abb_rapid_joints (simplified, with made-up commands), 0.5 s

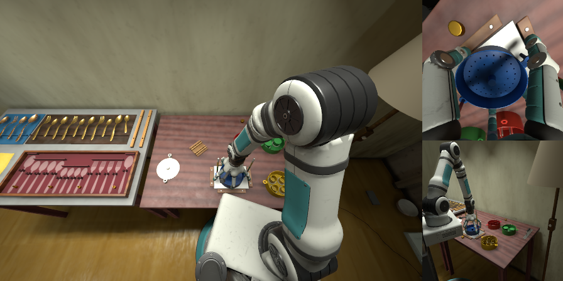R joints -37 26 138 0 16 18, 330 206 50, 0 0 -100, 95 32 0, 123, tips 0 -73 147, 89 -29 145, 40 55 147, -41 55 146, -90 -29 145. Torso joints 655. Base. Camera 7 211 847, 51 17 -84, 32 -95 0
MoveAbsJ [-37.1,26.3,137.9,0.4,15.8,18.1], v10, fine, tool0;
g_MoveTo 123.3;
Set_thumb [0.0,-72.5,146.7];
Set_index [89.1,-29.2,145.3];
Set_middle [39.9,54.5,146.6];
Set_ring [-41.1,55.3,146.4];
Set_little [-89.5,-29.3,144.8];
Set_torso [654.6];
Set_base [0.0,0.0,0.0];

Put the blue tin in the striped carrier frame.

MoveAbsJ [-37.1,22.7,138.7,0.3,18.7,18.3], v40, fine, tool0;
g_MoveTo 132.5;
Set_thumb [0.0,-78.0,146.8];
Set_index [93.0,-30.2,143.4];
Set_middle [43.9,59.9,146.6];
Set_ring [-45.1,61.0,146.3];
Set_little [-93.4,-30.3,142.9];
